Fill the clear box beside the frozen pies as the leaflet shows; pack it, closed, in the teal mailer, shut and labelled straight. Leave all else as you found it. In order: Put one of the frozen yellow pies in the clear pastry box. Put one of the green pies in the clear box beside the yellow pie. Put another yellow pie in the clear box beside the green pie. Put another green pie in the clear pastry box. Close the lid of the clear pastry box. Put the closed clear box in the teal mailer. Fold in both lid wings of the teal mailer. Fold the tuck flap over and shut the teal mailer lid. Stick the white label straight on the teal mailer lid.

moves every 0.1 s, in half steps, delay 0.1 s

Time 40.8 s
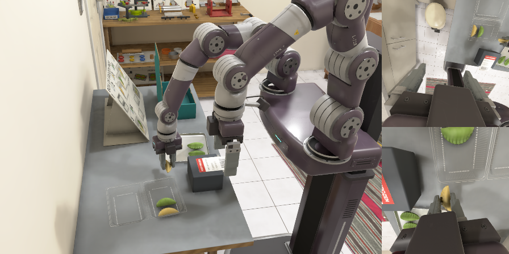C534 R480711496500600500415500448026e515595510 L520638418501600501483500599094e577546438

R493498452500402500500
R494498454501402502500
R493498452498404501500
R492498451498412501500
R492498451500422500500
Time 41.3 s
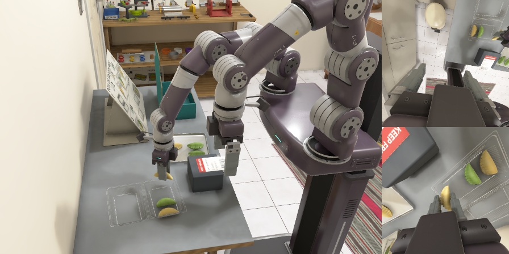C534 R477711482501600500490500400026e516600503 L520638418501600501483500599094e577546438

R494496458500444500500
R496498472498468501500
R497498485498486501500
hold
hold
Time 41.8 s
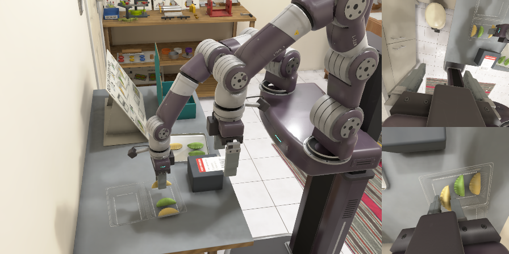C534 R476711474501600500527500404026e516603499 L520638418501600501483499599094e577546438

hold
R503506501
R503516501498500501500
R503528501
R503534501499500503500
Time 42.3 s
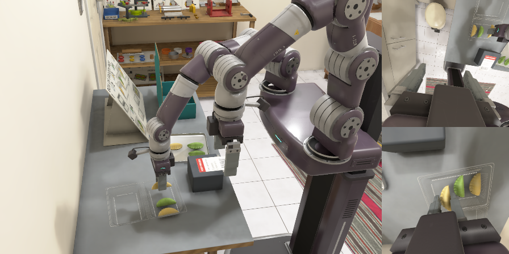C534 R476715474500600500527499404026e516606499 L520638418501600501483499599094e577546438

R504534499
R502526499
R502518499
R503512498
R505506492
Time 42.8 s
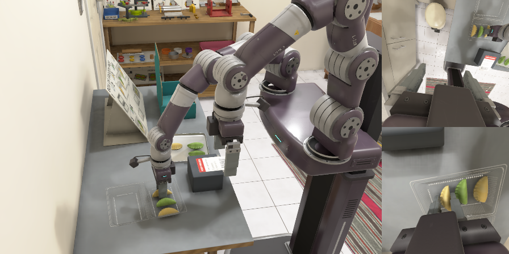C534 R476721473500600500527500404026e515611498 L520638418501600501483499599094e577546438

R505502490
R505500492
R504498495
R502498496
R502498499
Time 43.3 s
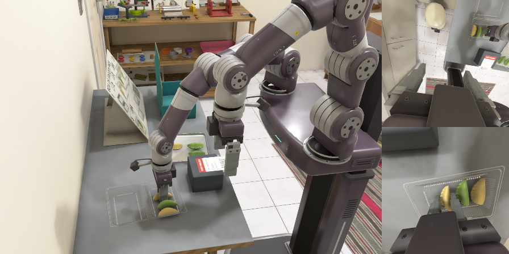C534 R477722471500600500527500404026e516612497 L520638418501600501483499599094e577546438

hold
hold
R501498502500500500507
hold
hold
hold
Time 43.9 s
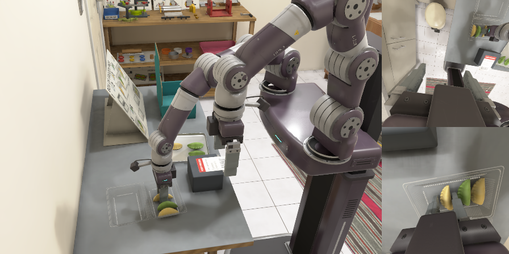C534 R477722471500600500527500404033e516613496 L520638418501600501483499599094e577546438

R501496502
R501494502
R502488503
R504480502
R502468503
R501456504
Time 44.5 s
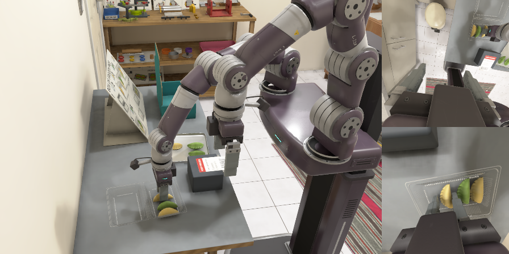C534 R477719471500600500527500404033e516609497 L520638418501600501483499599094e577546438

R502452518500506500500
R503454538500520500500
R510464563499542498500
R514476584499568498500
R520486592500588500500
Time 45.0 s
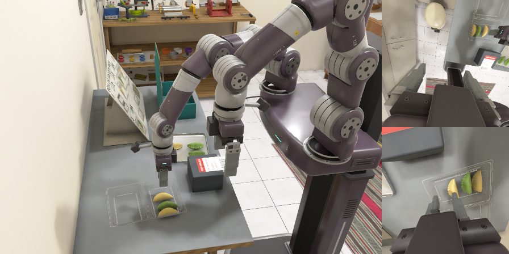C534 R478708481499600499504499400033e517595505 L520638418501600501483499599094e577546438

R526492595502600499500
R531496595501606497500
R535496594499606498500
R538496592500606500500
R540498591502608499500
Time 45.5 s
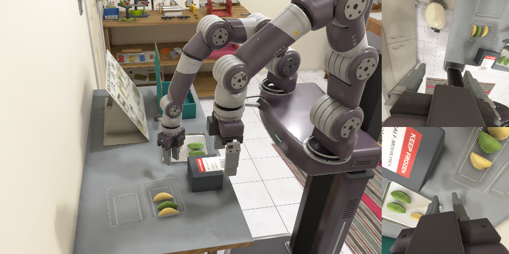C534 R486706506499600499421499439033e518587519 L520638418501600501483499599094e577546438

R542500587501608497500
R545500583501606497500
R544500579501606497500
R542502573500606500500
R540502565500606500500
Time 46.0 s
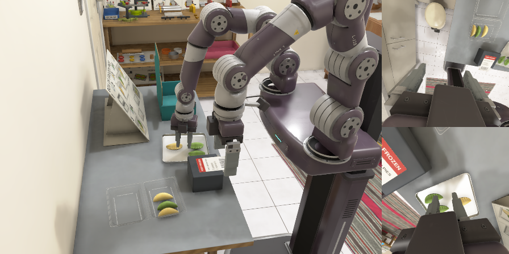C534 R497706528500600500406500534033e520582532 L520638418501600501483499599094e576546438

R535504558501608497500
R532504549501604497500
R528506539500598500500
R521504529500582500500
R515504519500558500500
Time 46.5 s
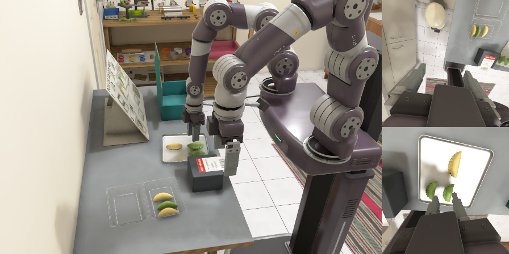C534 R506708541500600500474500597033e522582541 L520638418501600501483499599094e576546438

R509502511500532500500
R503500505502512499500
hold
hold
hold
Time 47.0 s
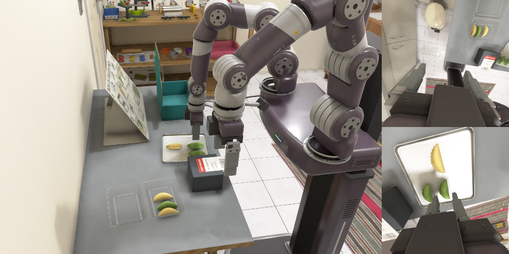C534 R507708543501600501495499600033e522583542 L520638418501600501483500599094e576546438

R503508498498500501506
R503516498
R501526497
R501532497
R502532496499502503500
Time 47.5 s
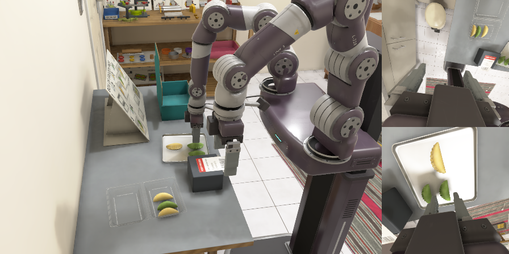C534 R507714542501600500495500600039e519588542 L520638418501600501483500599094e576546438

R503528498
R503526501
R503522501e501524502 Le499500498
R500518500e503520501
R500510500e500512500
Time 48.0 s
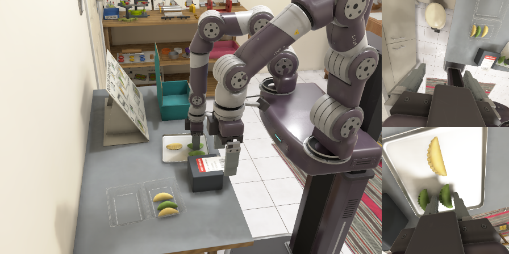C534 R507721542500600500496500600039e517595542 L520638418501600501483500599094e577546438

R502504499e501506502 Le500500500
hold
hold
hold
R501500502500500500486
